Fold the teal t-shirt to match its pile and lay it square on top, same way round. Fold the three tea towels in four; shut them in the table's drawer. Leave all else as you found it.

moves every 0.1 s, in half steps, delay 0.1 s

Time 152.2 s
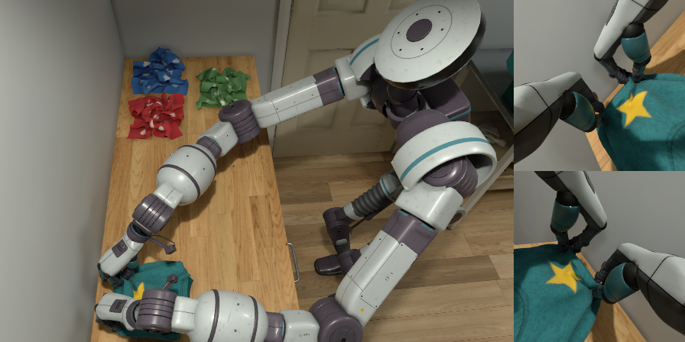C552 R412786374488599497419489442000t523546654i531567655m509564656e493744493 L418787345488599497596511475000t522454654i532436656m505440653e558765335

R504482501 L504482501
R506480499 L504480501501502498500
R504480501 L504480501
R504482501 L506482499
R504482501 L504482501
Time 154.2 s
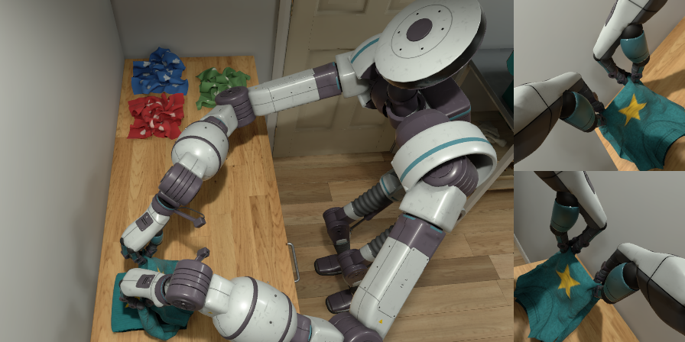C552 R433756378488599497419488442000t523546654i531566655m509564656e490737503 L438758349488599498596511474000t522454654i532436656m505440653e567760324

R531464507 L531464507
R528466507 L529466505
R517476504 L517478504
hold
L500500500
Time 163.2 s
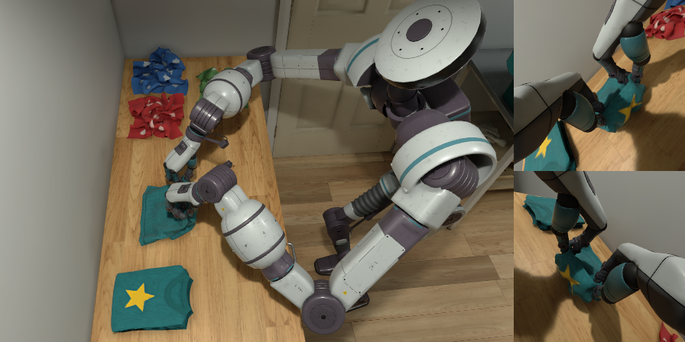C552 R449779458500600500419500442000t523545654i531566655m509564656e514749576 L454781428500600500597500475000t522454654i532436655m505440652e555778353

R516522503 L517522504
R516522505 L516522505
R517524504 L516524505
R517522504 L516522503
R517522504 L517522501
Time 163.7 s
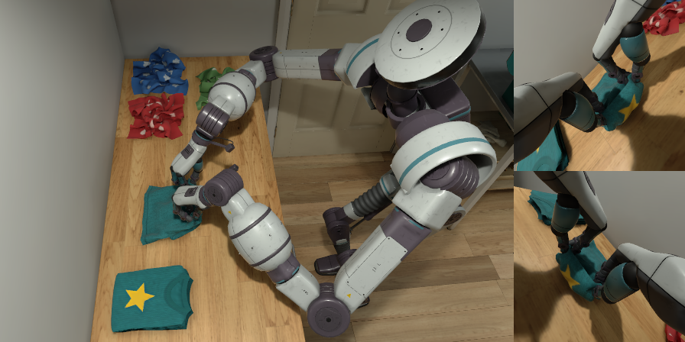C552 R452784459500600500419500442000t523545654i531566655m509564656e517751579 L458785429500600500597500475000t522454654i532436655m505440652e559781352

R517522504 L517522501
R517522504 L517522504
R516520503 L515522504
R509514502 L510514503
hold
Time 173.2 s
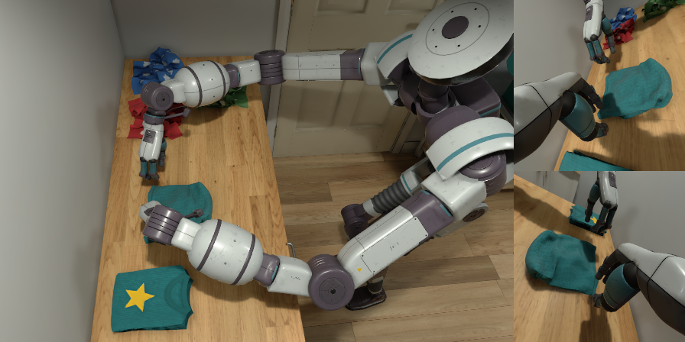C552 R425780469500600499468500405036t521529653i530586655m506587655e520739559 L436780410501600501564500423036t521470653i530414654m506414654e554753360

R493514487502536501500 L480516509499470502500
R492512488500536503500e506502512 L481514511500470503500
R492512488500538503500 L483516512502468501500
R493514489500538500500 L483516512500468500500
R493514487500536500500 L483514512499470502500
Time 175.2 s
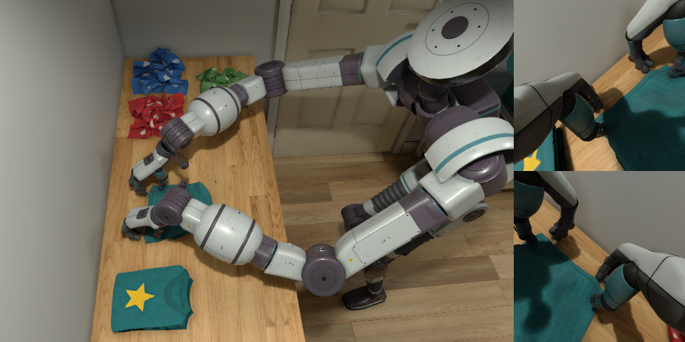C552 R419797460500600500405500469036t521529653i530586655m506587655e522749554 L423798417500600500599500489036t521470653i530414654m506414654e554763374

hold
hold
hold
L500502500
R500504500 L500504500
R500506500 L500506500
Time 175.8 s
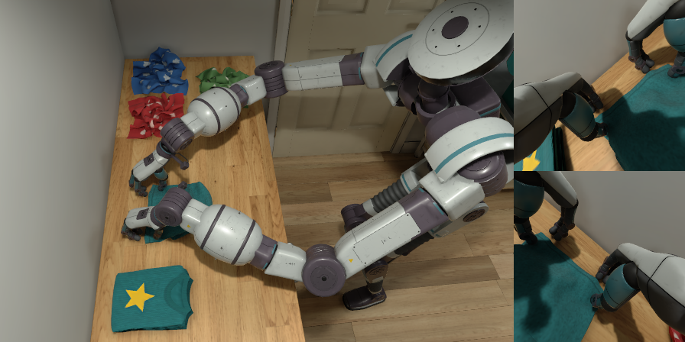C552 R419797460500600500405500469036t521529653i530586655m506587655e522749554 L423799417500600500599500489036t521470653i530414654m506414654e554763373

R500508500 L500506500
R500508500 L500508500
R500508500 L500508500
R500508500 L500508500
Rt501500500 L500508500
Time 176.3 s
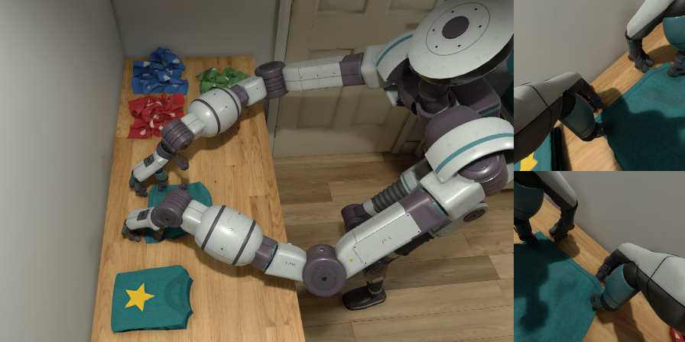C552 R419798460500600500405500469036t521530653i530586655m506587655e522749554 L423800417500600500599500489036t522470653i530414654m506414654e554763373

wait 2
Lt500501501
Rt501502500i500497500m500497500 Lt500499501i500502500m500503500
Rt500504500i500495500m500495500 Lt500496500i500504500m500505500
Ri500495500m500495500 Lt500495500m500505500
Rt500504500i500495500m500495500 Lt500495500i500504500m500505500
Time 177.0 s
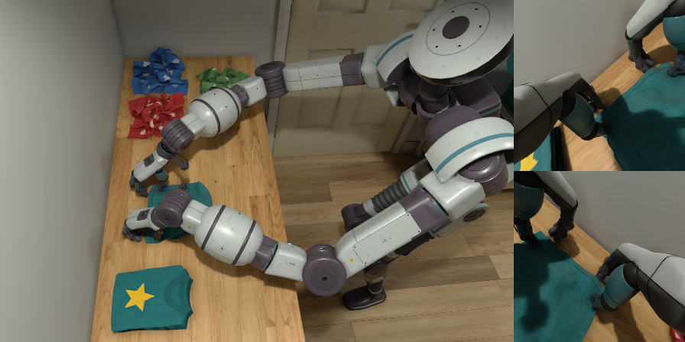C552 R419798460500600500405500469033t521531653i530584655m506584655e522749554 L423800417500600500599500489032t521469653i530416654m506416654e554763374

Rt501504500i500495500m500495500 L497508500t500495500i500504500m500505500
Rt501504500i500495500m500495500 Lt500495500i500504500m500505500
R497508500t501505500i500495500m500494500 Lt500495500i500504500m500505500
R497510500t500505500i500495500m500494500 Lt500495500i500504500m500505500
Rt500505500i500495500m500494500 Lt500494500i500504500m500505500
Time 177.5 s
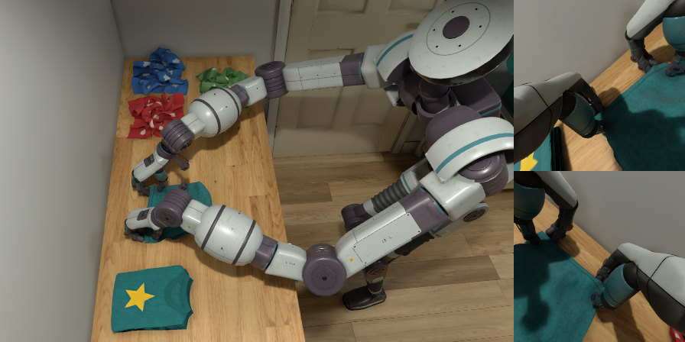C552 R419798460500600500405500469021t521535653i530576655m506576655e522749554 L423800417500600500599500489021t521464654i530422654m506424655e554763374

Rt500506500i500494500m500494500 Lt500494500i500504500m500505500
Rt501506500i500494500m500494500 Lt500493499i500505500m500505500
Rt501507500i500494500m500494500 Lt500493499i500505500m500505500
Rt501505500i500494500m500494500 Lt501493500i500505500m500506500
Rt500502499i500493499m500494499 Lt501494500i500505500m500506500
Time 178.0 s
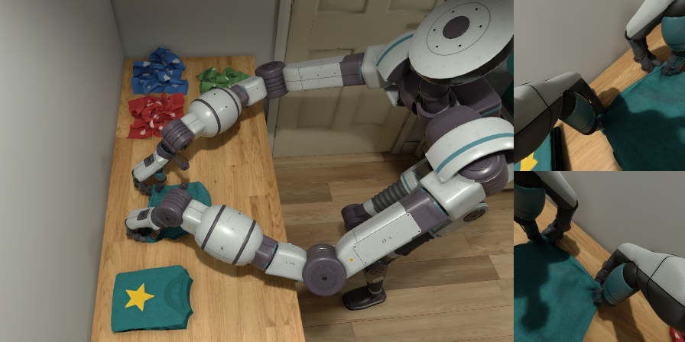C552 R419798460500600500405500469007t521540654i530568655m506567655e522749554 L423800417500600500599500489007t521457653i530428655m506431655e554763374

R497510500t501508498i500495498m500497499 L498510499t501499500i500505500m500506500
Rt502522494i500488495m500494497 Li500506500m500505499
Rt504533488i499482492m501491495 Lt500500499i500506499
Rt505536485i499478490m501489494 Lt500494499i500505499
Rt505535485i498477489 Lt502481494i500510496m501506497
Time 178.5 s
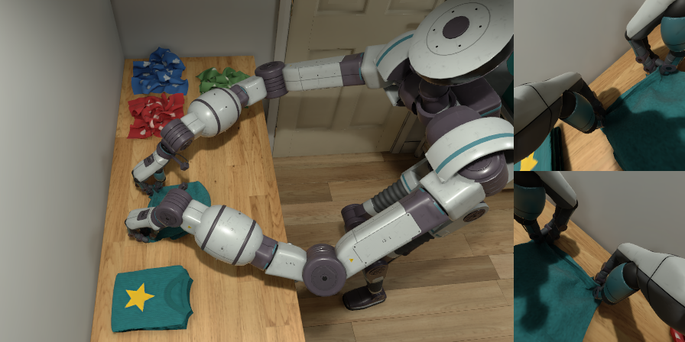C552 R419798460500600500405500469000t521546653i531563655m506561654e522749554 L423800417500600500599500489000t521456654i530436655m506439655e554763374

Ri498477489 Lt503469488i499517492m501510495
L498508499t504463483i499522488m501512493
R499510502t506535484i499476488m502489494 Li498522489
Lt505464484
L498510499
Ri498476489
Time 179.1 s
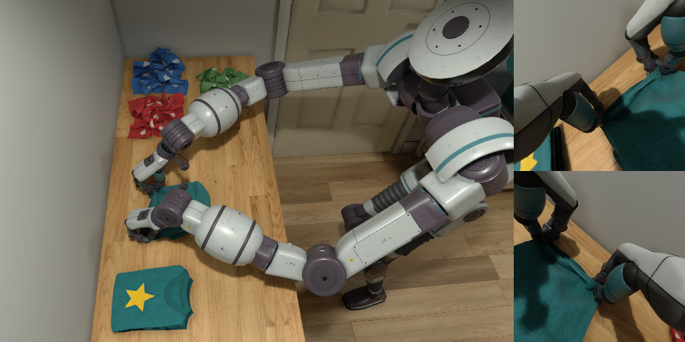C552 R419798460500600500405500469000t521546653i531563655m507561654e522749554 L423800417500600500599500489000t521452653i531437654m504441654e554764374

hold
hold
hold
Rt505536484
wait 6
R499512502
hold
hold
L497510500
hold
R493508499500502503500 L491508498499500502500
R481504498501502506500 L483504496498500506500
R473502496498500509500 L477500494497500507500
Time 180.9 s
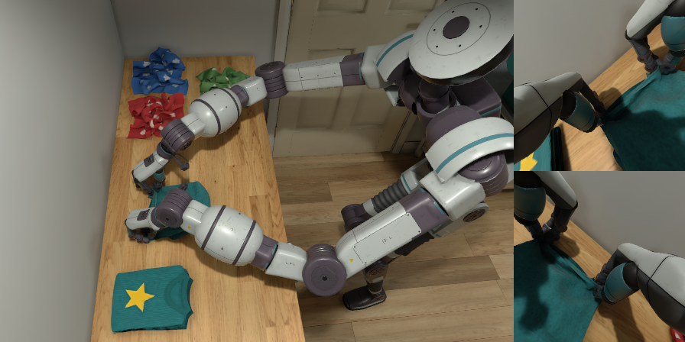C552 R419798460499600500405499469000t521546653i529563655m507561654e522750553 L422800417500600500599500489000t521451653i532437654m504441653e554763374

R469498493497500510500 L474496494497500510500
R469498493498500509500 L474494494497500510500
R472498493498500509500 L474496494498498509500
R472498493498500509500 L475498493498498509500
R474500494499500507500 L474500494499500507500
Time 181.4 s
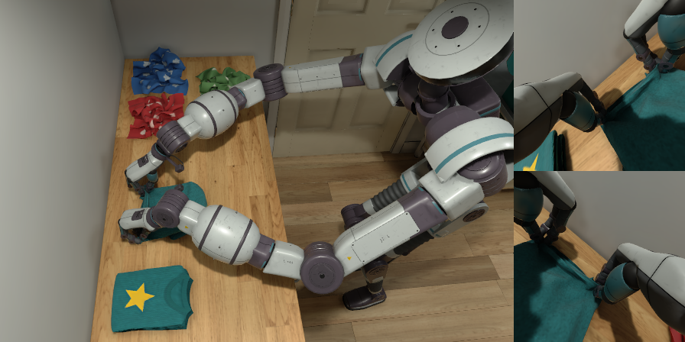C552 R411797459493600498405492469000t521546653i529563655m507561654e521750550 L416799416493600498599507490000t521451653i532437654m504441653e553762375

R473500496499498507500 L475500493499500507500
R473500496499498507500 L474498494499498507500
R474500494498500509500 L477502494498498506500
R474500494498500509500 L475500496497500507500
R474502494499500507500 L477500494498500509500
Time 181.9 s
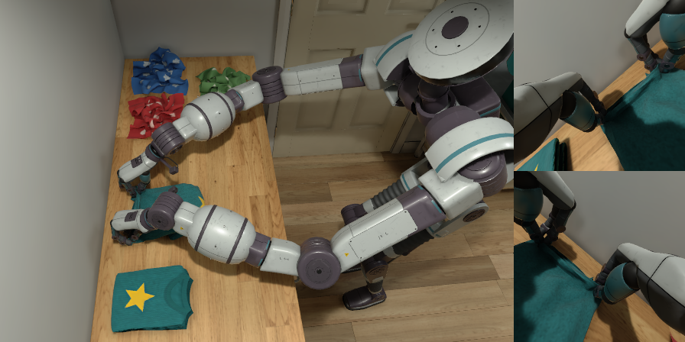C552 R404797457487599497406486469000t521546653i529563655m507561654e520750547 L409799414487599497599513490000t522451653i532437654m504441653e551760378

R473500496499500507500 L475498496499500507500
R472500493499498507500e493492487 L475498493499498507500
R474502494498498506500 L475500493499498507500
R480500497498500506500 L483502496
hold
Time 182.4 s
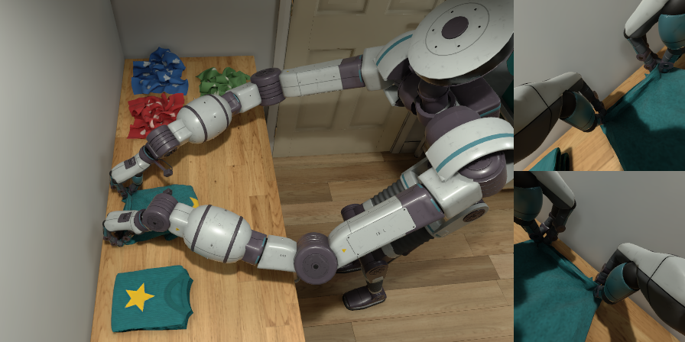C552 R397797456481598496407481468000t521546653i529563655m507561654e518749543 L403798413481598496598519491000t522451653i532437654m504441653e548759380

L497500500499500502500
R500500500500500500500
hold
hold
hold
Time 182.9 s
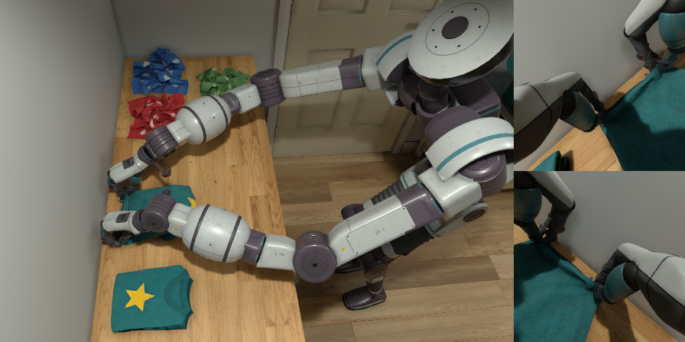C552 R396797455480598496407479469000t521546653i529563655m507561654e518749542 L401798412480598495598520491000t522451653i532437654m504441653e548758381

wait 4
R504488501 L504488501
R507474501501500498500 L507474501501500498500
R509464502 L509464502
R507464501500498497500 L509464502500500497500
R509468502 L510466500500500497500
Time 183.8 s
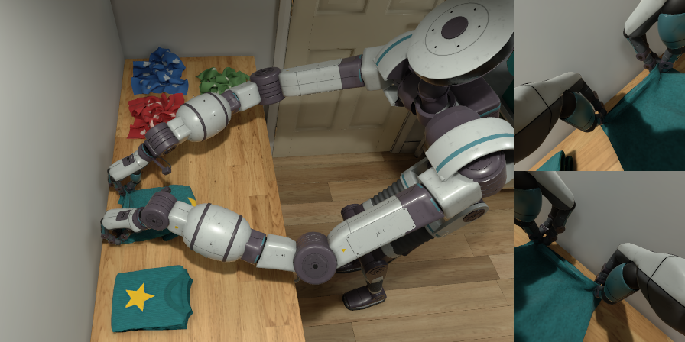C552 R397792455480598496407480469000t521546653i529563655m507561654e518747543 L403794413480598496598519491000t522451653i532437654m504441653e548758379

R507466501500500497500 L507464501501500496500
R509468502501500496500 L507466501e496484486
R509466502 L509464502e496484486
R516464503501500496500 L516464503501502496500
R520460503501500496500 L522462505
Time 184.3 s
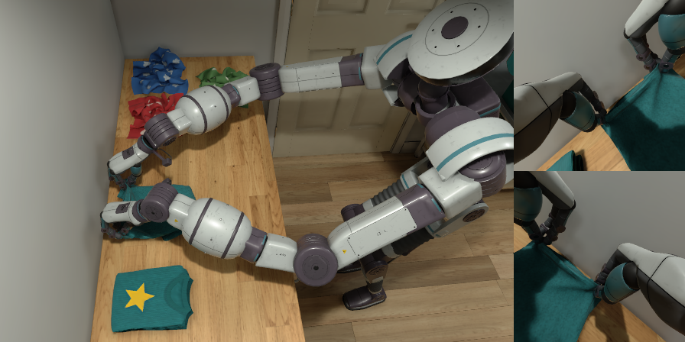C552 R399784456483598496407483468000t521546653i529563655m507561654e517744545 L405785413482598496598517491000t522451653i532437654m504441653e548755377

R523458506501500496500 L525460504501500496500
R525458504501500496500e498480522 L525460504501500496500
R526458503501500496500 L525460504501500496500
R525460504501500496500 L525458504501500496500
R523460506501500496500 L526458506501500496500
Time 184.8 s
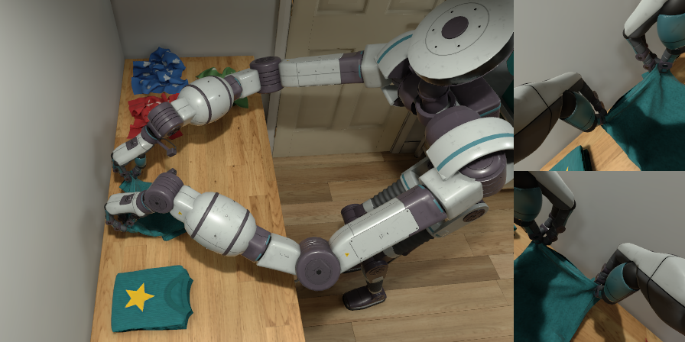C552 R405774457486599497406486468000t521546653i529563655m507561654e517740550 L411775414486599497599514491000t522451653i532437654m504441653e548754373

R525458504501500496500 L526458506501500496500
R525458504501500496500 L525460504502500494500
R525460504499500494500 L525460504502500494500
R525460504501500493500 L525458504501500496500
R526460506 L525460504499500494500
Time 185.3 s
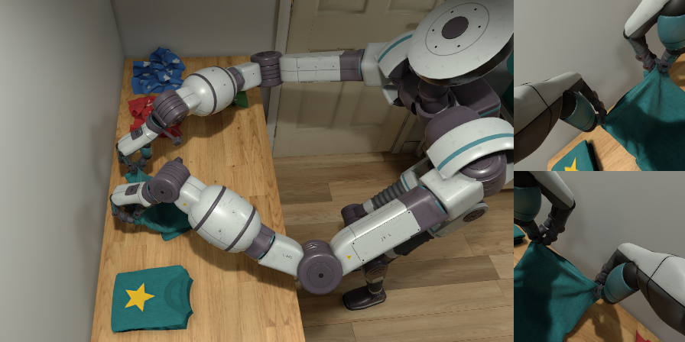C552 R412763458489599498406489468000t521546653i529563655m507561654e517737554 L418765416489599498599511491000t522451653i532437654m504441653e548752370

R530464504501500496500e499480517 L529466505
R536472506501500496500 L536474506501500496500
R538478507501500496500 L541480507501500496500
R541478507501498496500 L541478507502500494500
R539478506502498494500 L539478509
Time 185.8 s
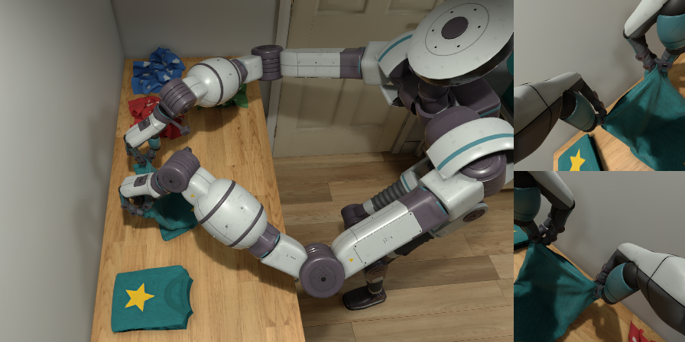C552 R419756460492600498406492468000t521546653i529563655m507561654e517733558 L425757417492600498599508491000t522451653i532437654m504441653e549751367

R539478509502500494500 L538478507499500494500e505494484
R538476507 L538478507499500494500
R538476507499500494500 L539476506502500494500
R539478506 L541478507502500494500
R538478507502500494500 L541478507
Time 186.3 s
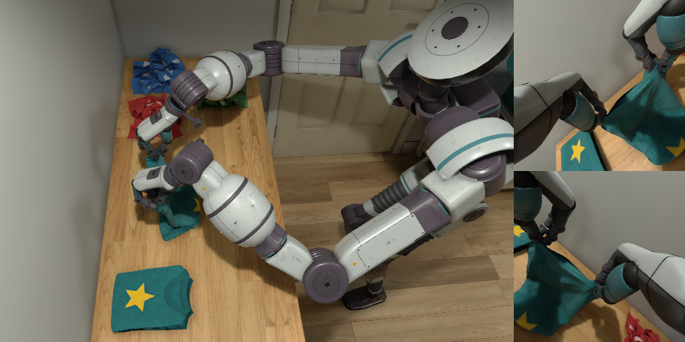C552 R431749462496600499406496467000t521546653i529563655m507561654e518732563 L436751419496600499600504491000t522451653i532437654m504441653e551751364

R541478507502500494500 L539478509499500494500
R541478507e505486517 L538480507
R541492507500500497500 L539492509501500496500
R539508509 L542508508
R542520508 L542520508
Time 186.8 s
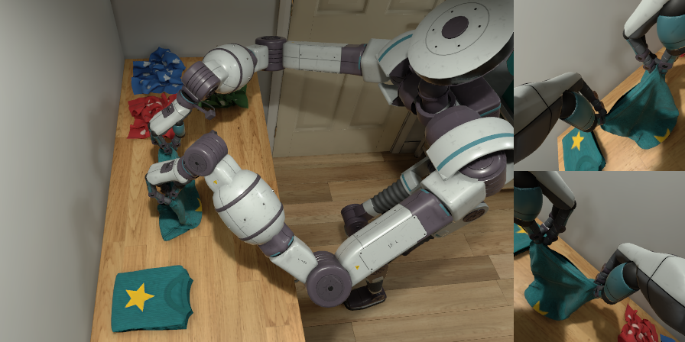C552 R441744464499600500405499467000t521546653i529563655m507561654e520730567 L446746421499600500600501491000t522451653i532437654m504441653e553751362

R541520507 L541520507
R541518507 L541518507
R542518508 L542520508
R542518508 L542518508
R539518509 L539518509
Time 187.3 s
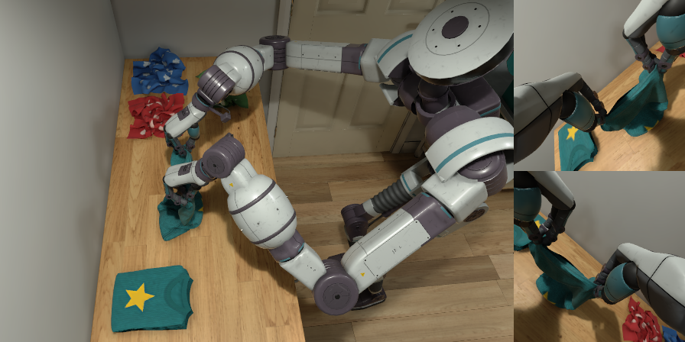C552 R452749466499600500405499467000t521546653i529563655m507561654e524733573 L457751423499600500600501491000t522451653i532437654m504441653e559758359

R526512506 L525510504
hold
hold
hold
hold
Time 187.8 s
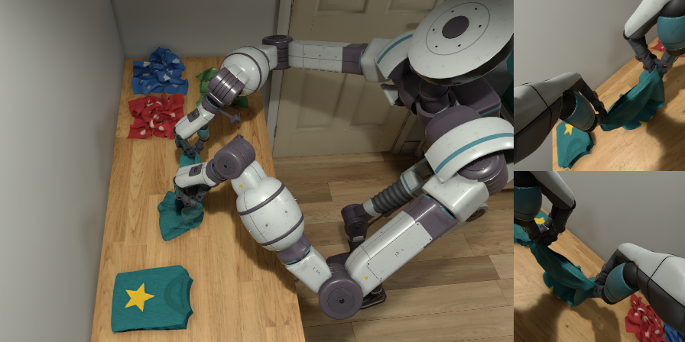C552 R457752467500600500405499468000t521546653i529563655m507561654e526735576 L463753424500600500600500491000t522451653i532437654m504441653e562761358

hold
hold
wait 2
R493480499499500504500e496486502 L496482499499502504500
R488462498498500509500 L488464498498502509500
R487450497498500512500 L487452497497500513500
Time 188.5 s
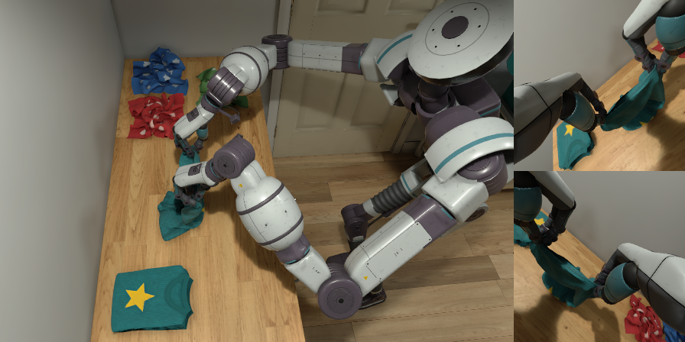C552 R456749467498600499405498467000t521546653i529563655m507561654e526734576 L462751424498600500600502491000t522451653i532437654m504441653e561761358

R487454497498500512500 L488454498497500513500
R486452499497500513500 L487452497497500513500
R487454497497500513500 L485452496498500512500
R487454497498500512500 L486454499498500512500e488476493
R485452496498500512500 L486454499497500513500
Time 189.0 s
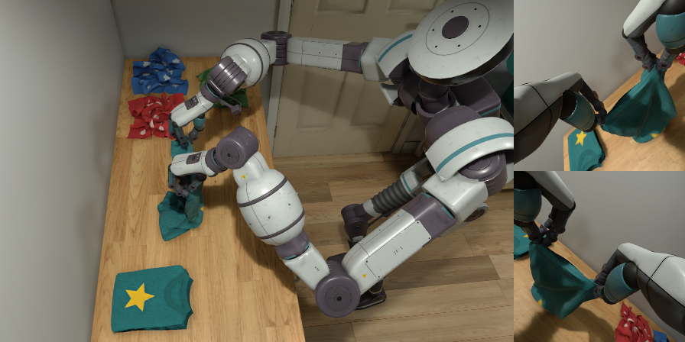C552 R452737466487599497406487468000t521546653i529563655m507561654e524730576 L458739423487599498599512491000t522451653i532437654m504441653e558756357

R484452497497500513500e494480501 L487454497496500512500
R487454497497500513500 L487454497498500512500
R486454499496500512500 L487452497498500512500
R485454496497500510500 L487456497497500513500
R483454496498500512500 L483454496497500513500
